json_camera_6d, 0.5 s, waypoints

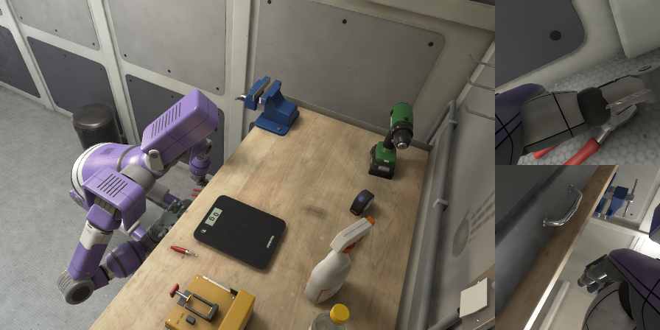R -258 190 1134, 23 -17 -96, 54 -79 27, 96, tips 15 -13 123, 21 105 125, 4 106 125, -13 107 122. L -272 178 2079, -11 85 52, -16 50 -85, 96, tips 122 -9 44, 22 -118 119, 4 -122 122, -14 -117 118. Camera 1693, 6 -69 -72
{"right": {"position": [-0.258, 0.190, 1.134], "rotation": [0.808, 0.583, 0.086, 0.544, -0.794, 0.271], "gripper": 0.096, "thumb": [0.015, -0.013, 0.123], "index": [0.021, 0.105, 0.125], "middle": [0.004, 0.106, 0.125], "ring": [-0.013, 0.107, 0.122]}, "left": {"position": [-0.272, 0.178, 2.079], "rotation": [0.980, 0.180, -0.082, -0.163, 0.503, -0.849], "gripper": 0.096, "thumb": [0.122, -0.009, 0.044], "index": [0.022, -0.118, 0.119], "middle": [0.004, -0.122, 0.122], "ring": [-0.014, -0.117, 0.118]}}

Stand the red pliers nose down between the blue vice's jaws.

{"right": {"position": [-0.258, 0.190, 1.134], "rotation": [0.808, 0.583, 0.086, 0.544, -0.794, 0.271], "gripper": 0.096, "thumb": [0.015, -0.013, 0.123], "index": [0.021, 0.105, 0.124], "middle": [0.004, 0.105, 0.125], "ring": [-0.013, 0.106, 0.122]}, "left": {"position": [-0.272, 0.194, 2.091], "rotation": [0.980, 0.180, -0.082, -0.163, 0.503, -0.849], "gripper": 0.096, "thumb": [0.122, -0.009, 0.044], "index": [0.022, -0.119, 0.118], "middle": [0.004, -0.122, 0.122], "ring": [-0.014, -0.117, 0.118]}}
